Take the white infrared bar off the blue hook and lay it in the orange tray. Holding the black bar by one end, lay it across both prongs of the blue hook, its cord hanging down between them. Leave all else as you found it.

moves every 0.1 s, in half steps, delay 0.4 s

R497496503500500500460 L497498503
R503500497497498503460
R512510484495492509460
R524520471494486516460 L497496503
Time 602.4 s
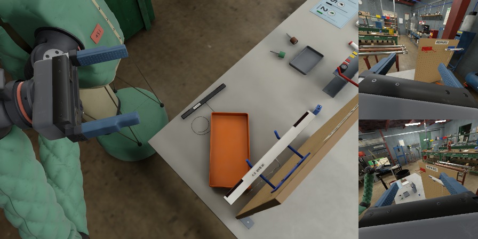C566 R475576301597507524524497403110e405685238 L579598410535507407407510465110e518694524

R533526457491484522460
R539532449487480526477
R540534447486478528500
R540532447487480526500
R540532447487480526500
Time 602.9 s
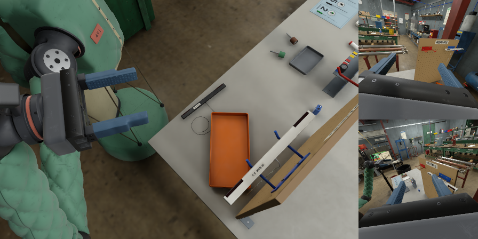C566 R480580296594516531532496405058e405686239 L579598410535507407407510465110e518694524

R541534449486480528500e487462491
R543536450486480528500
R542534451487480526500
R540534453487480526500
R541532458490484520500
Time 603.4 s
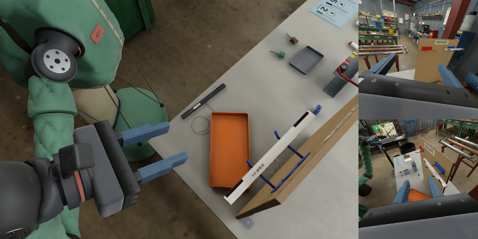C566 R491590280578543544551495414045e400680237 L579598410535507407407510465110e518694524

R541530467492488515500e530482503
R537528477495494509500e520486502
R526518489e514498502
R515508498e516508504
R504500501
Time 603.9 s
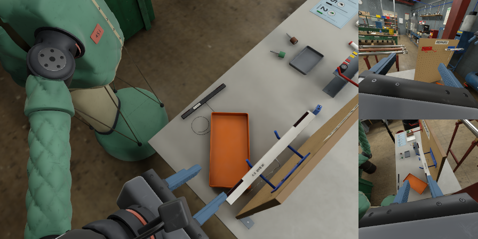C566 R504600267557564551567500425045e400668235 L579598410535507407407510465110e518694524

hold
hold
hold
hold
R497496503
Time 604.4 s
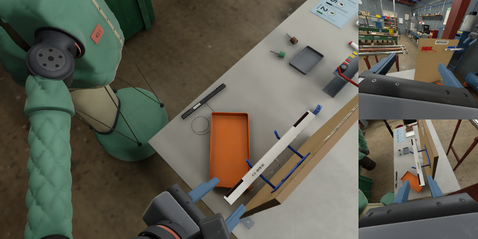C566 R509604264555566551568500426045e402667235 L579597411535507407407510465110e518694524

R496494504
R495492506
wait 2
R497500503
R505516507500498500500
R510532512
R516544515500498500500
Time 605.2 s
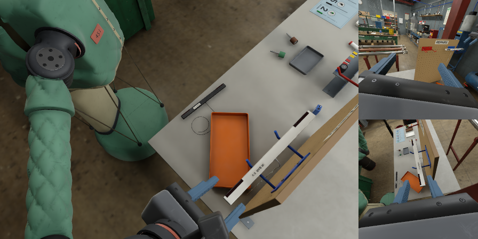C566 R509604265555566551568500426045e402666235 L579598410535507407407510465110e518694524

R519548515499496499500
R515538513
R508524510500500500500
R502510507
hold
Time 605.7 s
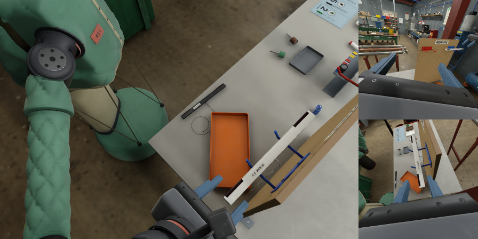C566 R512610266555566552569500427045e399669235 L579598410535507407407510465110e518694524

R497496503
hold
R497496503500500500460
R497496503500500500460
R496498502500500500460
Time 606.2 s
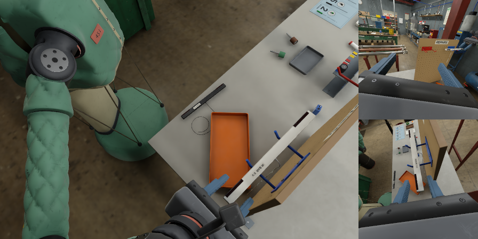C566 R515617268554566552569500428045e397671235 L579598410535507407407510465110e518694524

R496498502500500500465
hold
hold
hold
hold
hold
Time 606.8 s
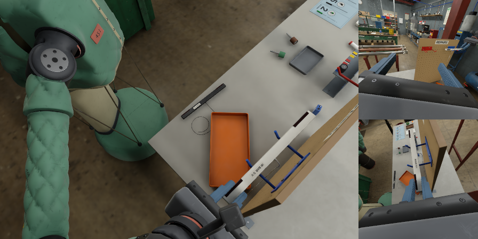C566 R515617268554566552569500428017e397671235 L579598410535507407407510465110e518694524

R496476504
R492456509
R473452530
R450460555
R441476576
R449494589
R472504599500496500500
R496514602500492500500
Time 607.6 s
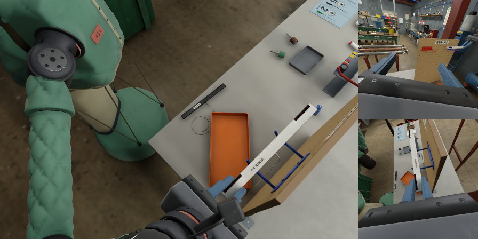C566 R513611271554566552569500428017e401669235 L580598410535507407407510465110e518694524

R516534596501488499500
R519554580501486499500 L500500503
R514574553501486501500e510546507
R510590531500486500500e482544502
R506598511500486500500e434504492 L494494500
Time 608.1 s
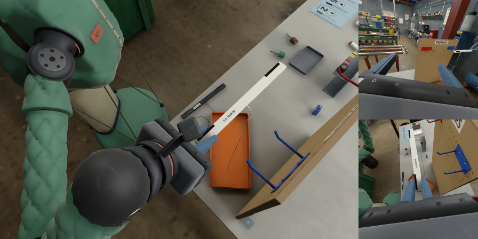C566 R503610294553567553571499429017e399668235 L579597411535507407407510465110e518694524

R504600501500486500500e399450483
R504600496500486500500e392404485
R505600494500488500500e415404493
R505600494500488500500e450434501
R505606491500488500500e480476501 L500500503
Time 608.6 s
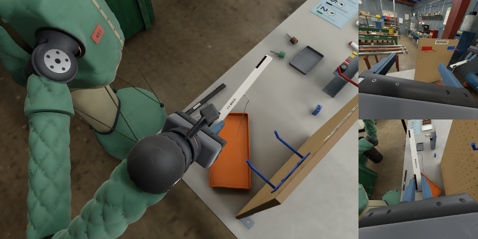C566 R508632307545566559579500439017e393674235 L579598410535507407407510465110e518694524

R507602490499488499500e503512500
R505600491499486499500e518538498
R504602496500486500500e527558497
R504600498500488500500e528572499
R503600500500490500500
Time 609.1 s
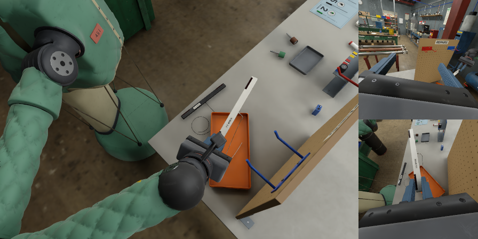C566 R511660306537566565587500450017e372650233 L579598411535507407407510465110e518694524

R500600500500492500500
R499596501
R497594500
R496576502499500499500
R496564502
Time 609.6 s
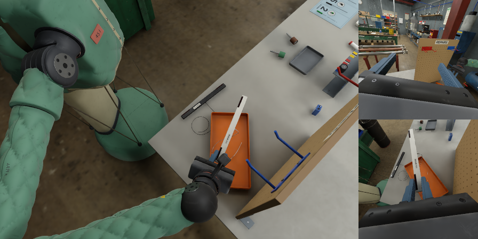C566 R513689304530566569592500460017e374657233 L579598410535507407407510465110e518694524

R497544500
R497528500
R496512502
R496500502
hold
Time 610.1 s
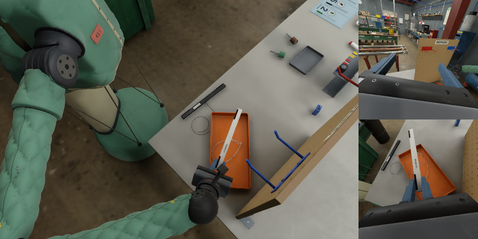C566 R514713304528566569593500462017e376663233 L579598411535507407407510465110e518694524

hold
R501512501
R507530501
R513548501
R516558501
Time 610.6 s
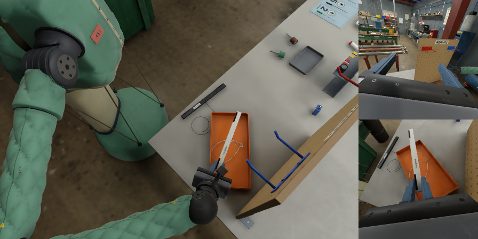C566 R513717304529566569593500462017e376665233 L579598411535507407407510465110e518694524

R513560501
R507554501
R500546503
R499538501
R497526500
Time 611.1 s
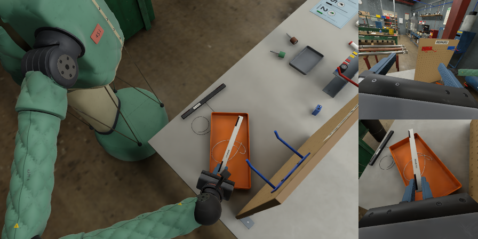C566 R517729304528566569593500462017e379676234 L579598410535507407407510465110e518694524

R499518501
R499506501
hold
hold
R499496501500500500500
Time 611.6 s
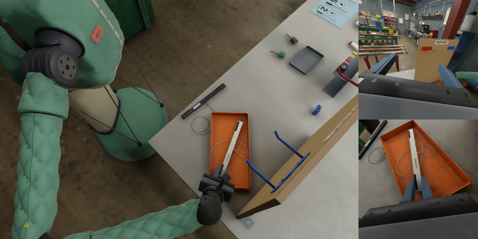C566 R518740304529566569593500462017e380684236 L579598411535507407407510465110e518694524

hold
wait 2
R496498502500500500513
hold
R499496501
hold
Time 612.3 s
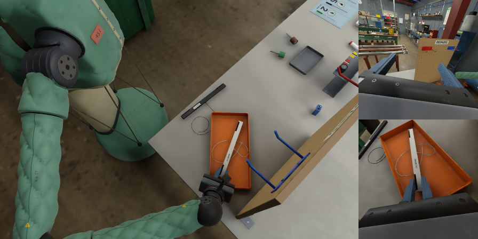C566 R518741304529565570593500462017e380685236 L579598410535507407407510465110e518694524

hold
hold
L497494503
R496486502e507508504 L497486503e501494493
R496472502e507494504 L497474503e501480493
R499458501e509482505 L496460504e501468493
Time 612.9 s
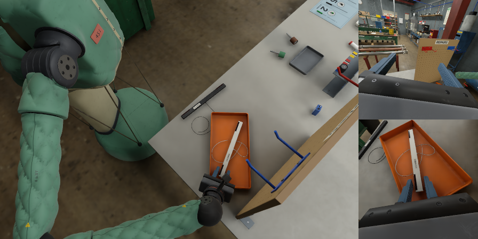C566 R518741304529565570593500462030e380685236 L579598410535507407407510465110e518694524

R499450501e510476504 L496450504e502458491
R499446501e510474504 L497448503e504454490
R496452502e507478504 L499452501e502458491
R497454500e509480505 L499454501e502460491
R499458501e509480505 L497458503e501464493
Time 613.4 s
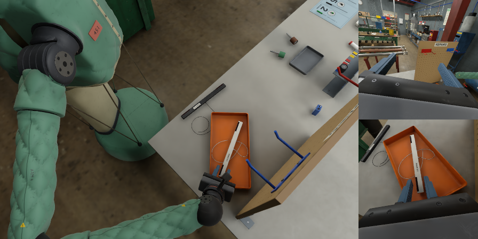C566 R518734304529565570593500462030e380680236 L579591411535507407407510465110e518689524

R499456501e509480505 L496456504e501464493
R497456503e509480505 L496456504e501462493
R496456502e509480505 L497456503e501462493
R496454502e509478505 L497454503e502460491
R499454501e510478504 L497456503e502462491
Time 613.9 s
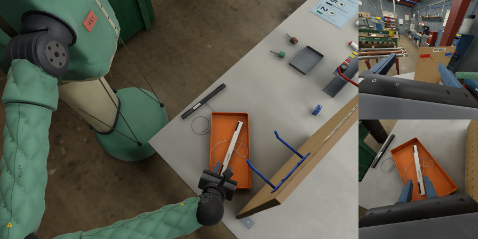C566 R518722304529565570593500462030e380668236 L579579410535507407407510465110e519677524

R499460501e510484504 L497462503e501466493
R499460501e509486505 L497462503e501466493
R497468503e509488505 L496466504e498472493
R496478502e510498507 L496478504e498482493
hold
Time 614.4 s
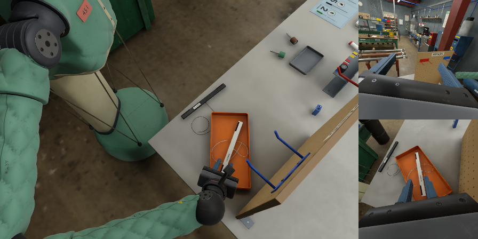C566 R518711304529565570593500462030e380656236 L579568410535507407407510465110e519666524

hold
R499496501
hold
hold
R485500519499506499515
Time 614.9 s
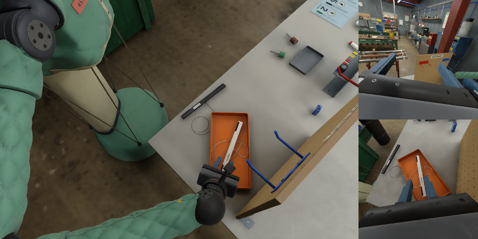C566 R518706304528565570593500462030e380649236 L579563411535507407407510465110e518659524

R471508538497510500500
R455516559499516501500
R444522573499520501500
R439524582500522500500
R442524582499524499500
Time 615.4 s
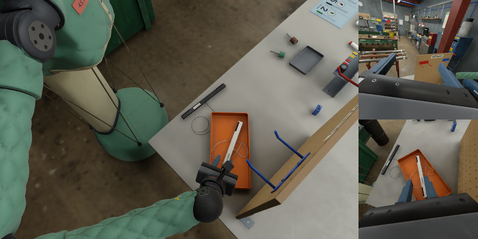C566 R516707306531566569592499460030e379648236 L579563410535507407407510465110e518659524

R443522578497522500500
R440522578499520501500
R445522572499520501500
R449520567499520501500 L497496503
R449522567499520501500
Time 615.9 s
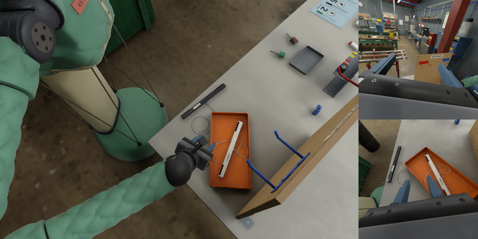C566 R502714326543567561582499443045e374636234 L579563411535507407407510465110e518659524

R448526569499520501500
R448528572500518500500
R455528562500514500500
R464526548499510499500
R472522534
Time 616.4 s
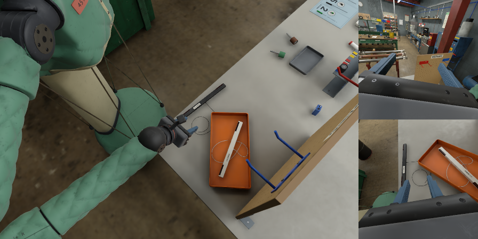C566 R488721345552568551570500429045e373640234 L579563410535507407407510465110e518659524

R483512522
R489504512
R496500504
hold
hold
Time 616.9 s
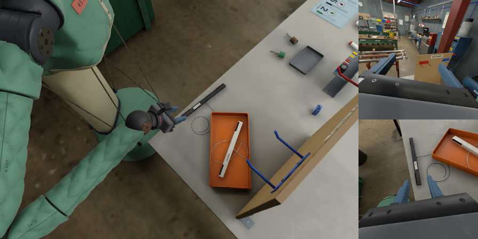C566 R478728359557568546563499422045e367662240 L579563410535507407407510465110e518659524

hold
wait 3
R507516507
R516536515
R522548520500498503500
R522550520
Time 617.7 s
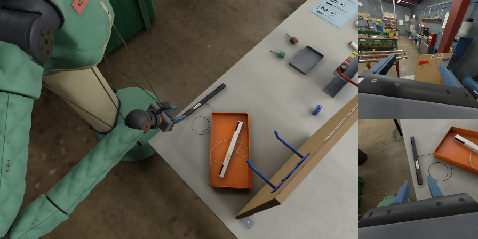C566 R478728359557568546563499422045e366664241 L579563410535507407407510465110e518659524

R518538516500500500500
R509526514
R503510506
hold
R499496501
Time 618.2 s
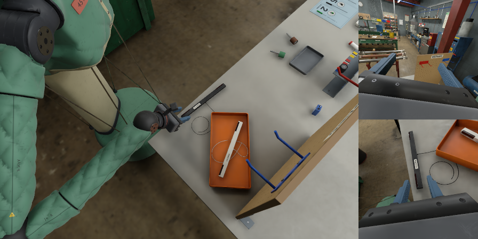C566 R482738363556569546564500423045e368678246 L579563410535507407407510465110e518659524

hold
R499498501500500500460
R499498501500500500460
R497498503500500500460
hold
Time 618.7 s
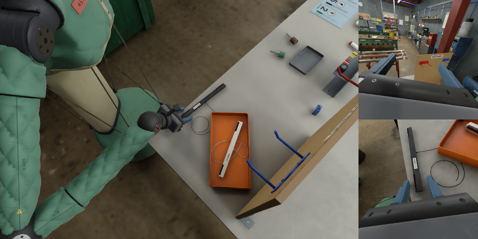C566 R484742364556569546564500423045e368683248 L579563411535507407407510465110e518659524

hold
R499496501
hold
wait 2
R497478500
R497456500
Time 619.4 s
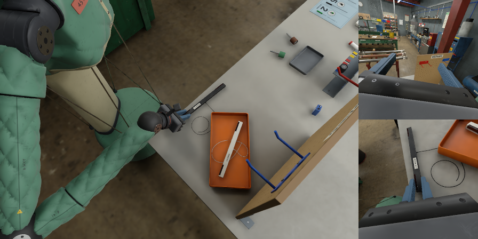C566 R484742364556569547564501423017e368683249 L579563410535507407407510465110e518659524

R501432499
R507414495e529456477
R515404489e534444474
R520406483e531440474
R523408478
R523414475
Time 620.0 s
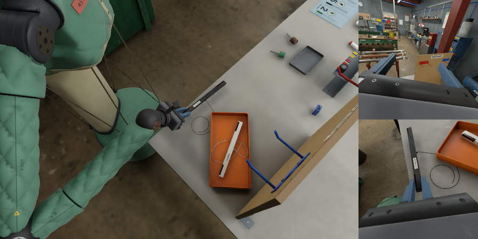C566 R484734364556569546563501423017e369679246 L579563410535507407407510465110e518659524

R520426478
R515440484
R507454490
R503468494
R501484499
